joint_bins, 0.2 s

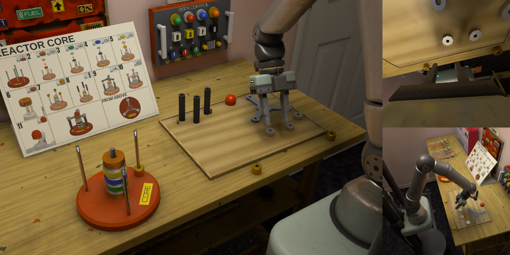R joints 4 21 -3 120 5 67 4, 365 -18 940, -46 12 -88, -24 -97 -1, 42. Torso joints 500. Base. Camera -211 582 1479, 70 -42 -58, -51 -86 1

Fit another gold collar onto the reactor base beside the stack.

143 124 119 135 119 126 109 98 128 128 128 128
